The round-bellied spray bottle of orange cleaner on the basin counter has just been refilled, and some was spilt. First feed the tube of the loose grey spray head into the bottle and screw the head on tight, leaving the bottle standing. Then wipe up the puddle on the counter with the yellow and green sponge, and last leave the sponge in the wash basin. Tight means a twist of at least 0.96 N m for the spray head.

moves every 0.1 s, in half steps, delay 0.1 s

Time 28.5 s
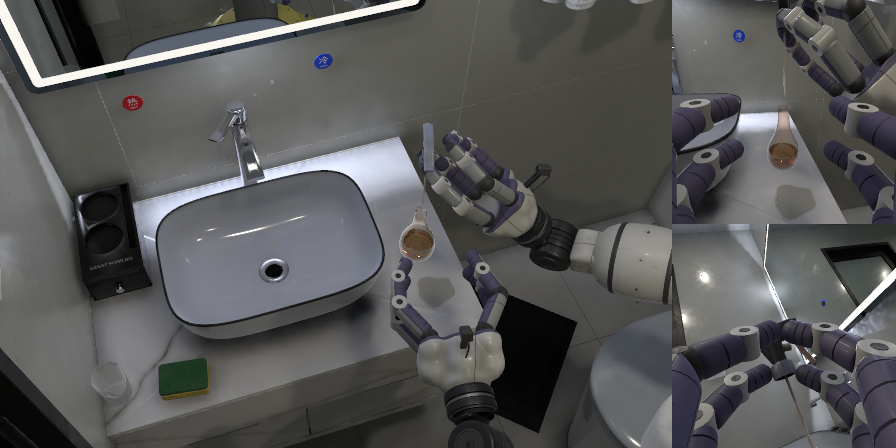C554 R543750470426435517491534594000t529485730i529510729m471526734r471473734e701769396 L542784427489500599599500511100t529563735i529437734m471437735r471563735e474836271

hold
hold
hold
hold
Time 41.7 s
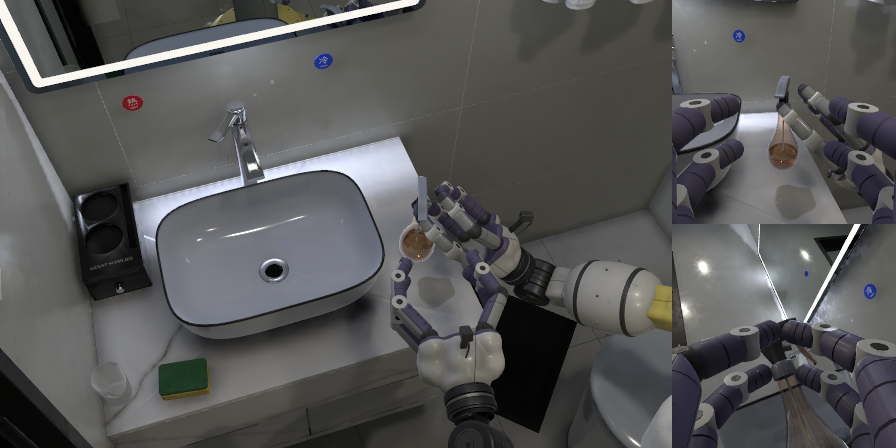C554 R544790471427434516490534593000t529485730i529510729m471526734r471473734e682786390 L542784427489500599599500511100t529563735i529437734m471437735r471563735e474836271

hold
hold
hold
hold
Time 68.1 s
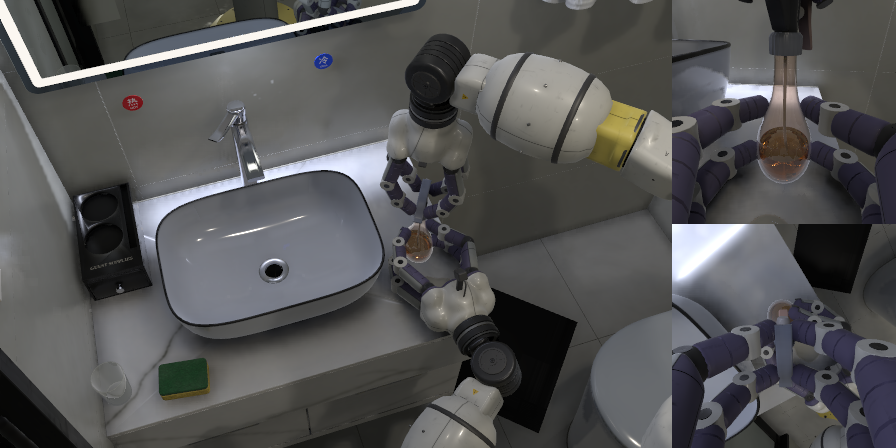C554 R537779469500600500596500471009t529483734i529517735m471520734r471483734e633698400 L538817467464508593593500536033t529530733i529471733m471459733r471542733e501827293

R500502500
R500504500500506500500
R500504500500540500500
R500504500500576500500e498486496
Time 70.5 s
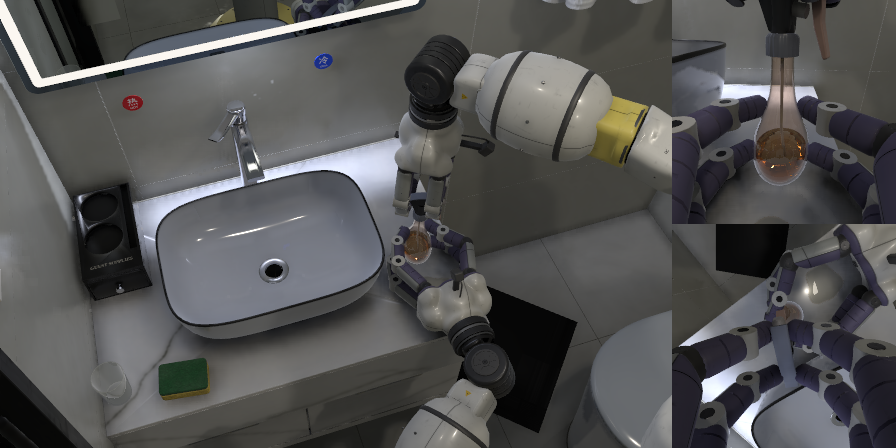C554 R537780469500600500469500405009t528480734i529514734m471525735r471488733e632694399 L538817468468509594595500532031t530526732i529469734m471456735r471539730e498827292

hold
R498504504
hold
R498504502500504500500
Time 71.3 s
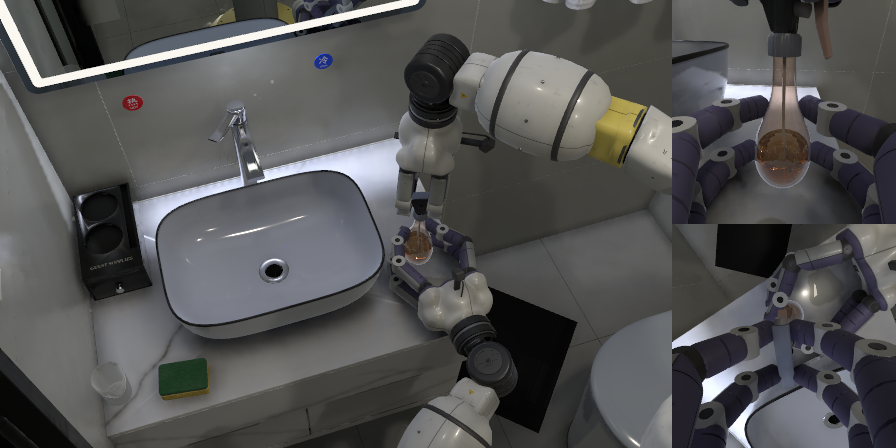C554 R537779469500600500479500402010t529481734i529516734m471522734r471484734e632694399 L537816468466508594594500534031t530528733i529471733m471458734r471542732e500827293

Rt500496500i500502499m500505500r500499499 L504502498t500502499i500496500m500496500r500502499
R500502502502500500500t500494500i500503499m500506500r500497499 Lt500504499i500495499m500495500r500503499
Rt500489500i500514500m500512500r500485500 Lt499523500i500479500m500484499r500517501
R500500500t500492500i500516500m500508500 Lt499538501i500463500m500470499r500534502
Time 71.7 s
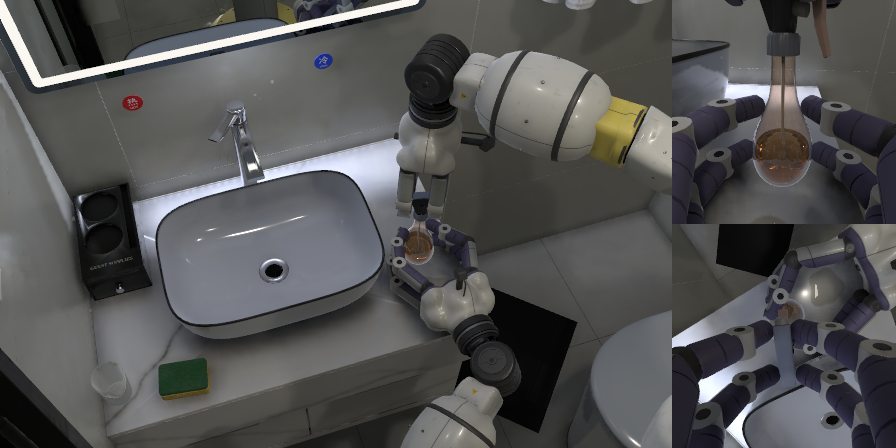C554 R537780469500600500479500402023t529473734i529522734m471530734r471479734e632694399 L538817468464508593593500536050t530537733i529461733m471449735r471548732e501827293

Rt501496500i500510500m500502500r500490500 Lt499529501i500471501m500480499r500527502
Ri500502500m500497500r500497500 Lt500513501i500486501m500494500r500510501
Li500499500m500506500r500495500
Lt500499500r500491500
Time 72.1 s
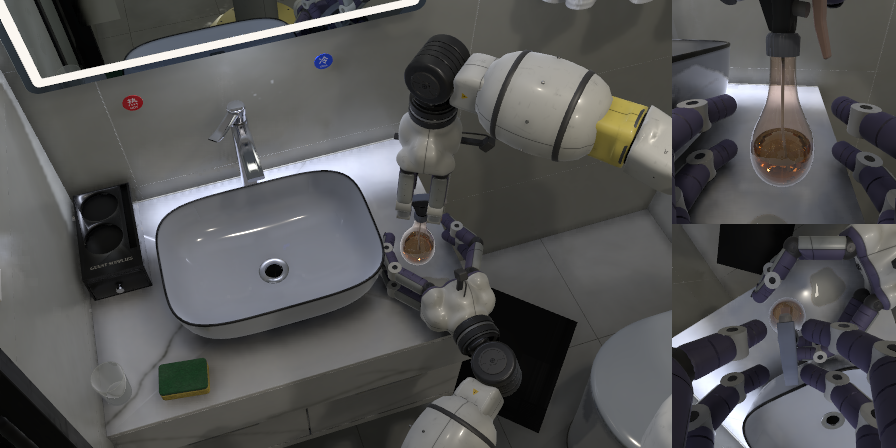C554 R537780469500600500479500402037t530469734i529532734m471532734r471469734e632694399 L538817467464508593593500536106t529566734i529434735m471431734r471573734e501827293

Lt500499500i500501500
R500500500
hold
hold
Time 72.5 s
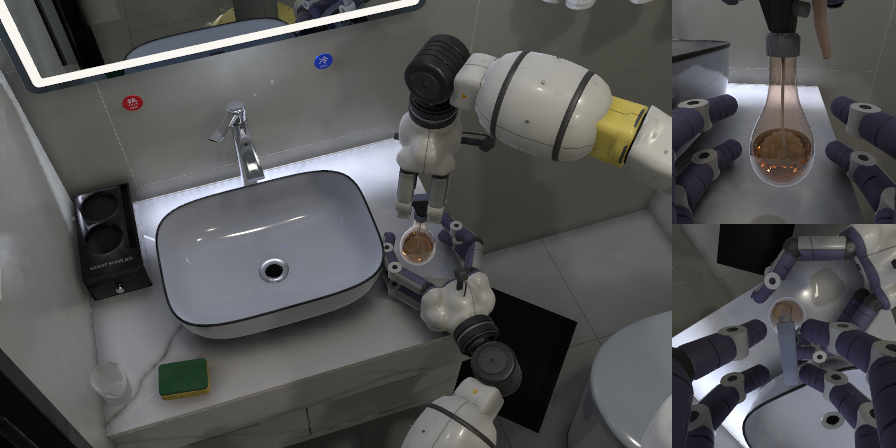C554 R537780469500600500479500402036t530469734i529531734m471531734r471469734e632694399 L538817467464508593593500536104t529565734i529435734m471435734r471565734e501827293

R500492500 L502498494
R500484500 L505496484
R500468500 L510494471
R502458500 L515492461e498514480
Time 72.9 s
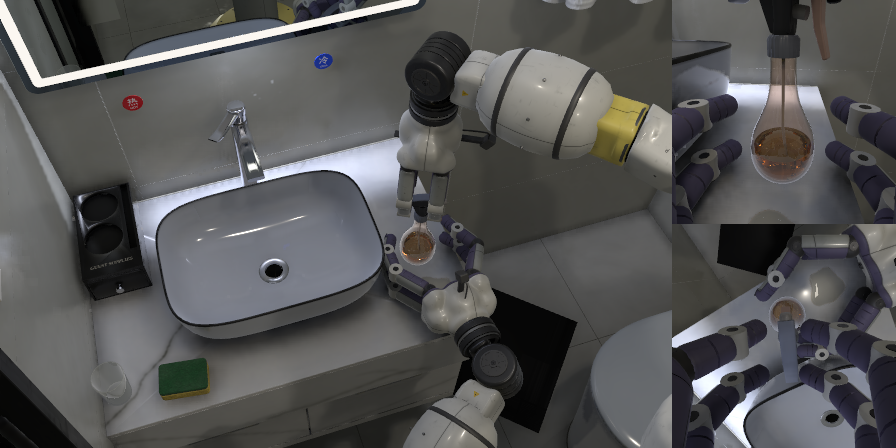C554 R537776469500600500479500402036t530469734i529531734m471531734r471469734e632693399 L539816464465509593594500535104t529565734i529435734m471435734r471565734e501828291

R510448499 L518488450498498500500e500516474
R520444498 L519484440496498498500e502518470
R540446499 L516480430492500497500e503522464
R554452500 L510476427486500497500t500506500i500494500m500494500r500506500e503520466
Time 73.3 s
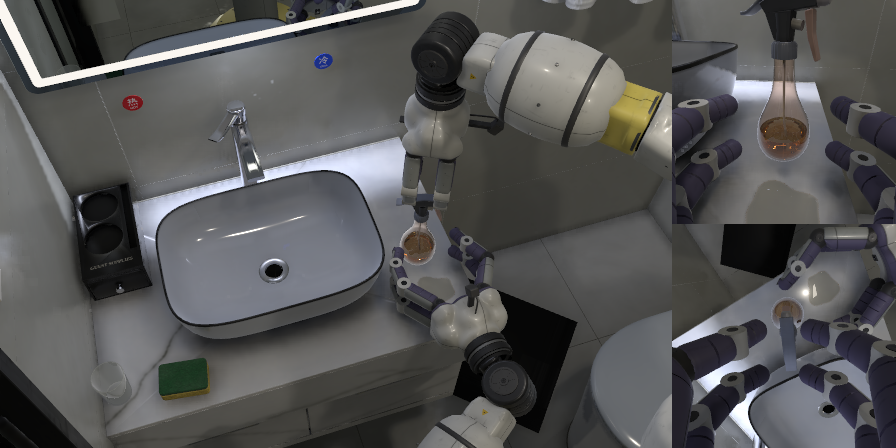C554 R540767469500600501479501402036t530469734i529531734m471531734r471469734e634689398 L542814454465511593594500535104t529565734i529435734m471435734r471565734e501831287

R570460500 L502470426478500496500e508516473
R580464500 L494464424471498494500t500505500e515508485
R586468499 L486462423465498493500e520502496
R586472501 L480462425463500491500e525496506
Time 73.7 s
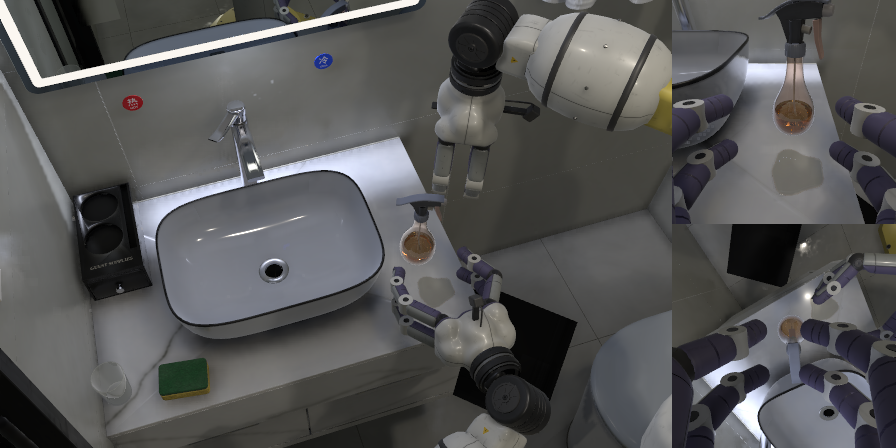C554 R554759468500600502479502402036t530469734i529531734m471531734r471469734e649682400 L542808438468528591594503533115t529570734i529429734m471430734r471570734e500835280

R589476503 L466464428465500491500e519496511
R591482505 L454468431469498492500e509496511
R593488507e578488498 L435476439475498494500e493498507
R593492509e576490496 L422480448482498495500e476500498
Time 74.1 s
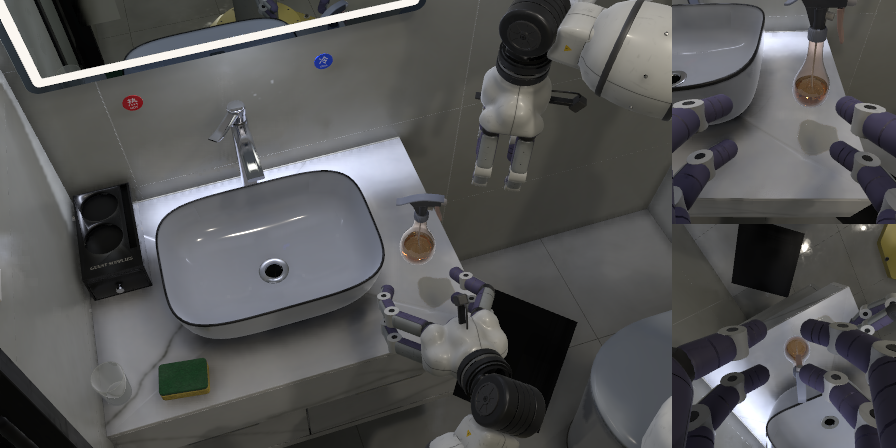C554 R572754468500600502479502402036t530469734i529531734m471531734r471469734e667678400 L535802423473548583596505529116t529571734i529429734m471429734r471571734e501835280

R593494507e574496496 L404486454488498497500e459504487
R589494507e570500494 L394488458494498496500e446506478
R581496508e562500493 L386490459496498496500e437508471
R565494505 L389490461496498496500e437506469
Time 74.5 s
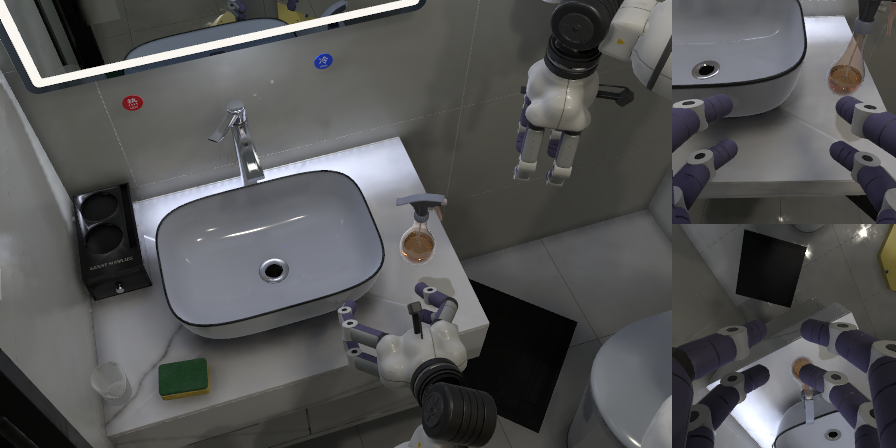C554 R593752470499600501479501402036t530469734i529531734m471531734r471469734e688676398 L513799412476555580596503527116t529571734i529429734m471429734r471571734e489837275

R548498504 L384490459496498498500e435502469
R530498504 L387490461496500498500e435502469
R514500501 L386490459496500498500e435500467
R504500500 L386490459496500498500e435496465
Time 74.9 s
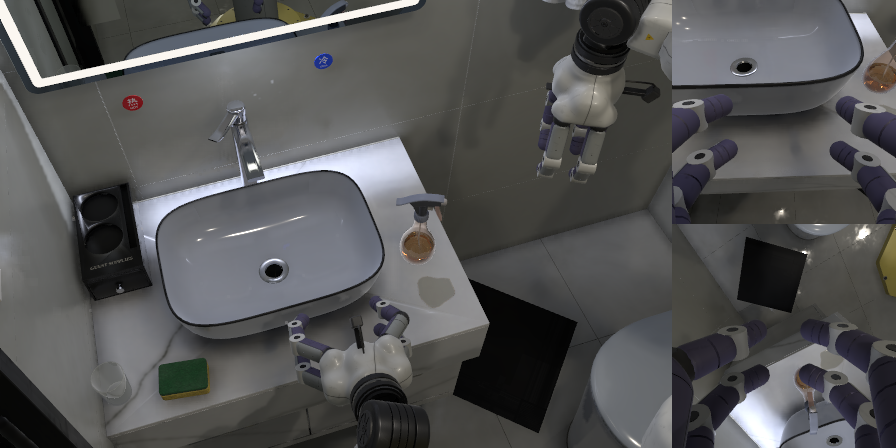C554 R600752470499600501479501402036t530469734i529531734m471531734r471469734e693676397 L493797405479557579597501525116t529571734i529429734m471429734r471571734e478838269

L388490459496500498500e437494465
L386490459496500498500e437492463
L390492459498500498500e440494457
L392496458500498498500e444496446
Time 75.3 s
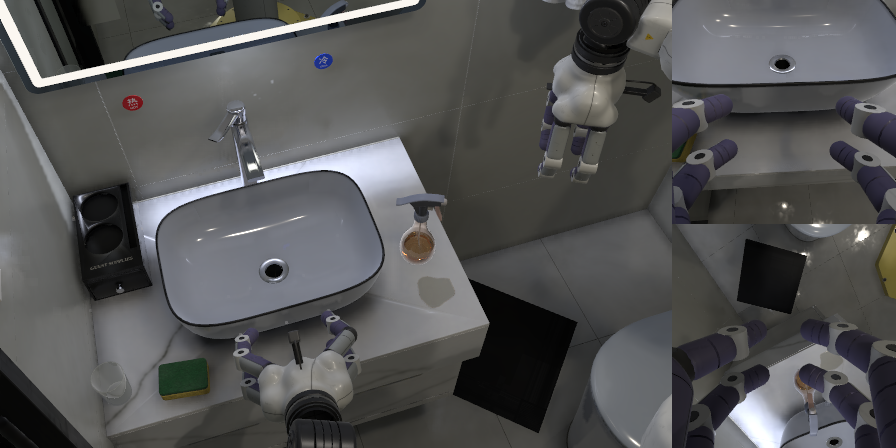C554 R600752470500600500479500402036t530469734i529531734m471531734r471469734e693676397 L468795396483559579597499522116t529571734i529429734m471429734r471571734e461837258

L396506458506496502500e451504420
L396514458512496505500
L404528458521496506500
L410534457527494510500e501520335
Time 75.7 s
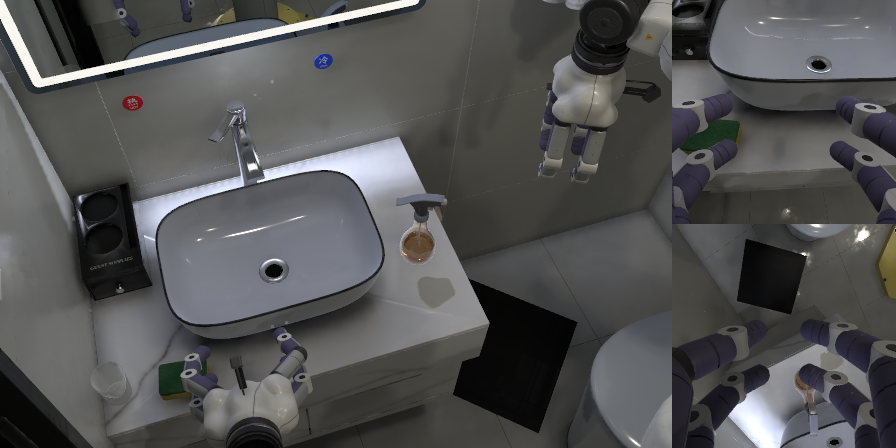C554 R600752470500600501479500402036t530469734i529531734m471531734r471469734e693676397 L447797388482554583597498523116t529571734i529429734m471429734r471571734e453838238

L418540458531492512500e502510319
L425540462533492513500e518504324
L433540463533494511500e540504346
L441538465531494510500e552504371
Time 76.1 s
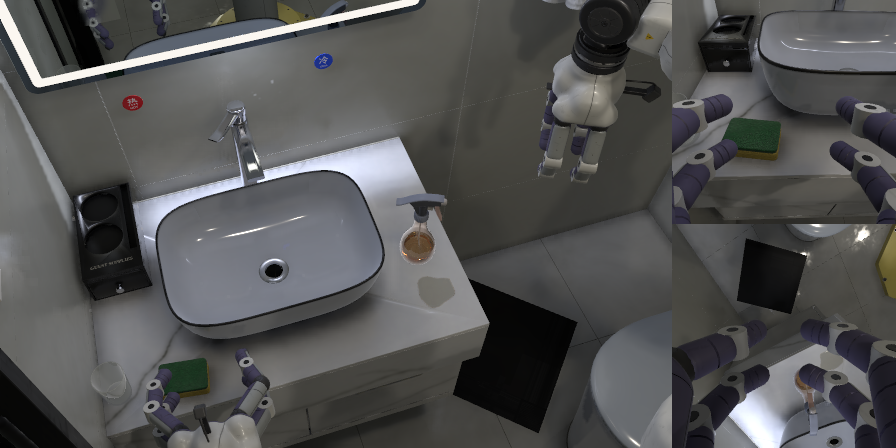C554 R600752470500600501479501402036t530469734i529531734m471531734r471469734e693676397 L432803382476537590597499526116t529571734i529429734m471429734r471571734e452839213

R500500500 L454530472525496508500e547504410
L468522482517496507500e540502445
L481516489510496505500e530504472
Le521504490
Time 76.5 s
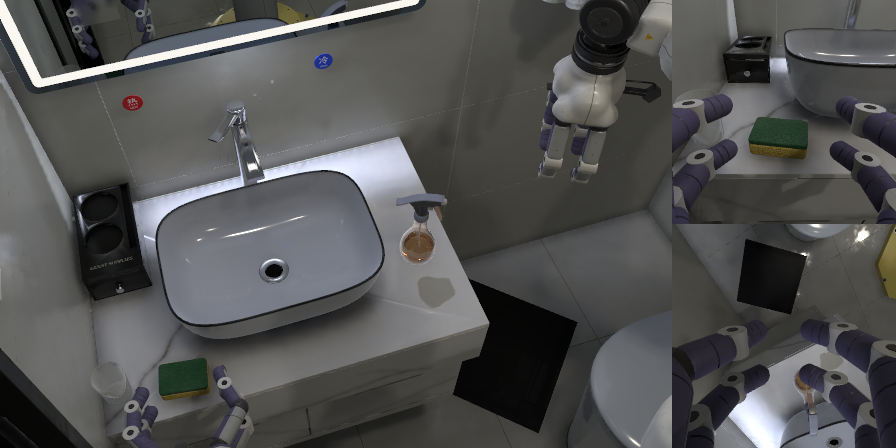C554 R600752470500600500479500402036t530469734i529531734m471531734r471469734e693676397 L423808377473522594596499527116t529571734i529429734m471429734r471571734e458839192

hold
hold
hold
L498504506
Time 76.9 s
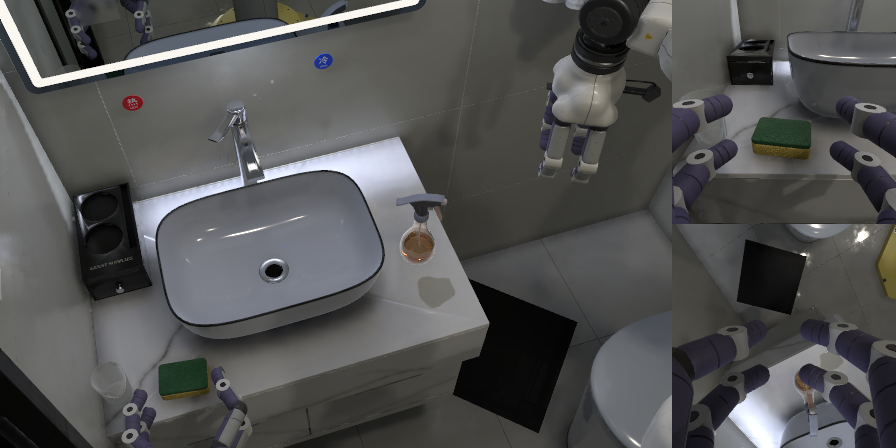C554 R600752470500600500479500402036t530469734i529531734m471531734r471469734e693676397 L423808377472521594596500528116t529571734i529429734m471429734r471571734e461839191

L495508512
L492516521
L488522527
L487524535500498500500
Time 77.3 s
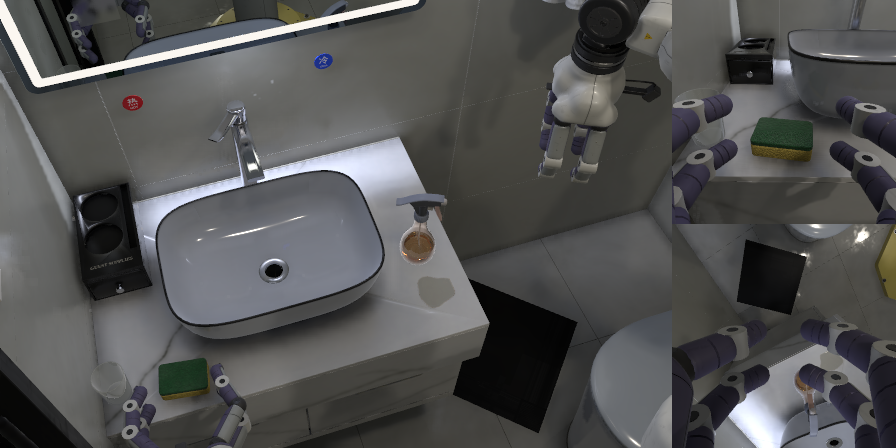C554 R600752470500600500479500402036t530469734i529531734m471531734r471469734e693676397 L422811380472521594596500528116t529571734i529429734m471429734r471571734e461840193

L485526537
L487526535
L490522531
L492518527
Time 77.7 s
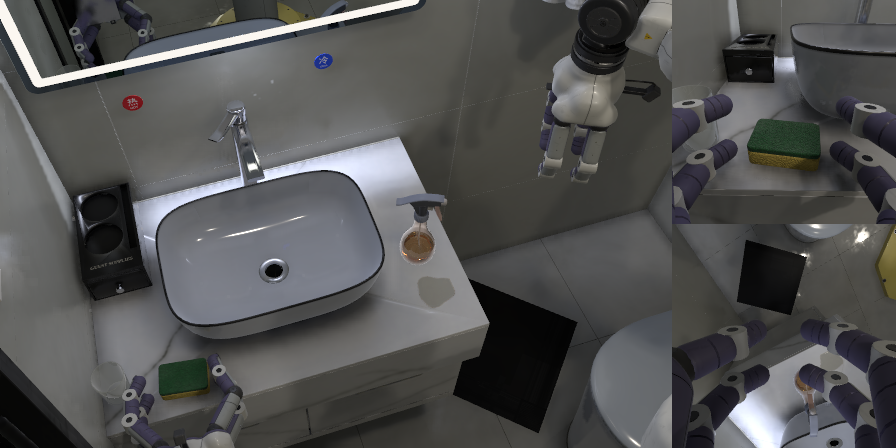C554 R600752470500600500479500402036t530469734i529531734m471531734r471469734e693676397 L419816387471521594596500529116t529571734i529429734m471429734r471571734e462841199

L494512521e495502516
L495508514e495500510
L497506508e496500506
Le500500504
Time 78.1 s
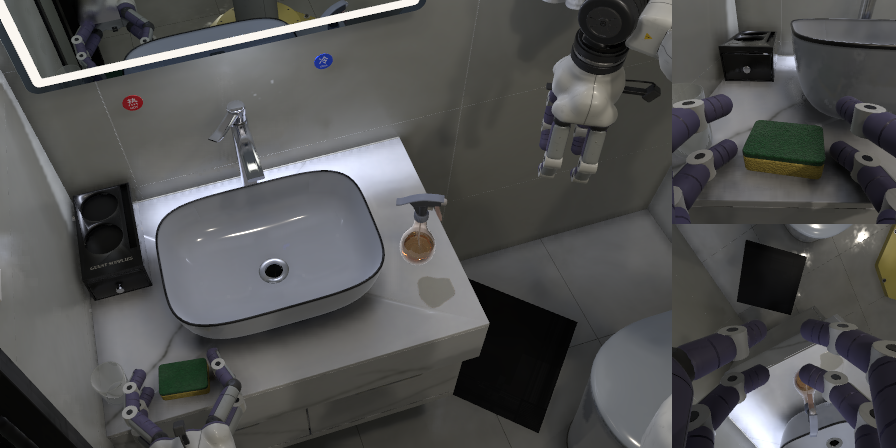C554 R600752470500600500479500402036t530469734i529531734m471531734r471469734e693676397 L418818391471521594596500529116t529571734i529429734m471429734r471571734e461842203

hold
hold
Lt500494500i500506500m500506500r500494500
Lt500488500i500512500m500512500r500488500
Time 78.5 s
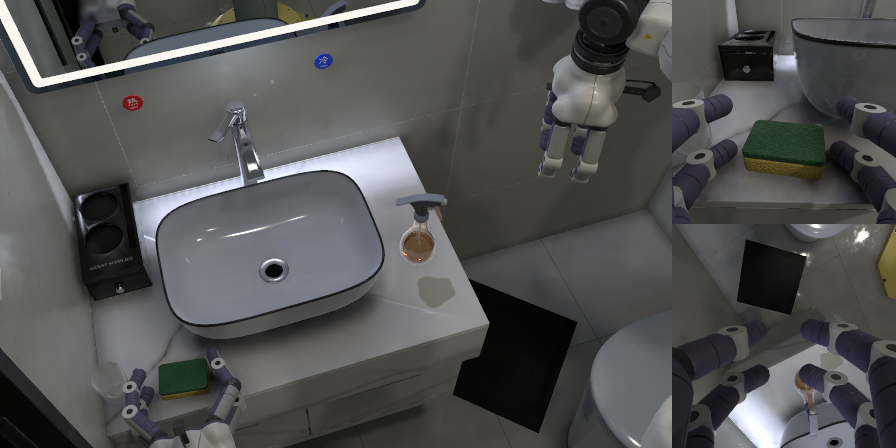C554 R600752470500600500479500402036t530469734i529531734m471531734r471469734e693676397 L418818391471521594596500529116t529571734i529429734m471429734r471571734e461842204

Lt500488500i500512500m500512500r500488500
Lt500488500i500512500m500512500r500488500
Lt500488500i500512500m500512500r500488500
Lt500498500i500504500m500505500r500496500
